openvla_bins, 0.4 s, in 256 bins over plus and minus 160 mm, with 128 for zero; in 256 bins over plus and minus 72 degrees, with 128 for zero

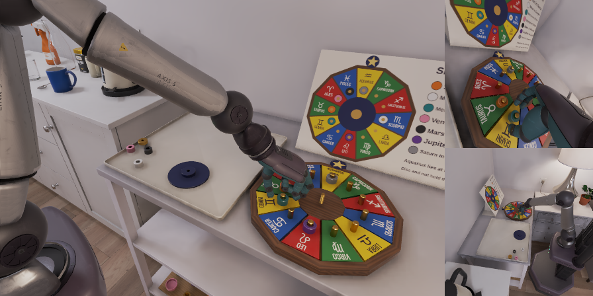R 137 100 585, 3 83 55, 100 -1 -5, 39, tips 15 19 125, 24 73 126, 6 74 126, -10 42 61, -22 39 55. Base. Camera 462, -3 -84 -55

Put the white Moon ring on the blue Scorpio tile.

84 102 135 128 128 128 113 128 129 128 127 128 127 128 128 128 128 128 129 129 128 130 128 128 128
